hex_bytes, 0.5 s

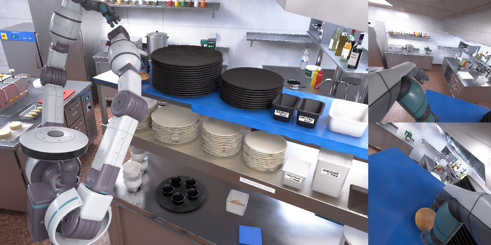R -229 550 1509, 12 99 -10, 66 0 75, 37, tips 21 18 153, 22 97 155, 8 54 88. L -386 305 1675, 63 78 0, -1 1 -100, 119, tips 21 14 152, 30 -130 154, 6 -130 154. Camera 1327, 1 49 87, 100 -1 0

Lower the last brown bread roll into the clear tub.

78D6BB6A5800800800B8A7FF80E8018007F4800800800800800800800800800800000800800800800800800800800800
